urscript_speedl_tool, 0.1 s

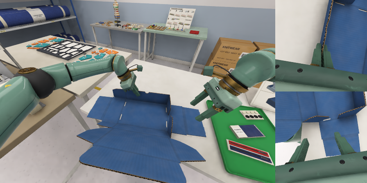R 224 327 239, -44 90 -1, 15 9 99, 66. L 2 425 424, 49 87 -9, -17 0 -98, 3. Base. Head 7 44. Camera 1287, 0 69 72, 100 0 0

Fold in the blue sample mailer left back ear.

speedl(in_tool([-0.214, -0.068, -0.110, -0.29, 1.24, -0.19]), a=5) # right
rq_move(42) # right
speedl(in_tool([0.000, 0.000, 0.000, 0.00, 0.00, 0.00]), a=5) # left
rq_move(255) # left
set_base([0.000, 0.000, 0.00])
set_head([0.00, 0.00])
